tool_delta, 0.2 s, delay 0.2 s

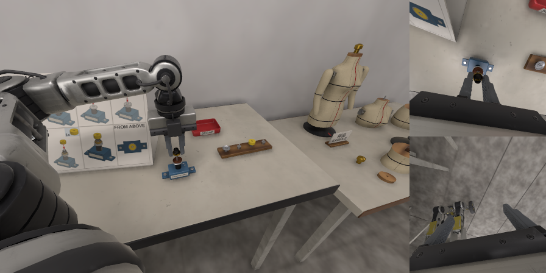R 445 246 -101, 0 100 0, 79 0 -61, 110. L -80 299 349, -1 100 0, 96 1 26, 21. Base. Head 38 36. Camera 394, 0 58 81, 100 0 0

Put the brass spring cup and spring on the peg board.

R500500500 L508532471500500500494 B500500500 E499500
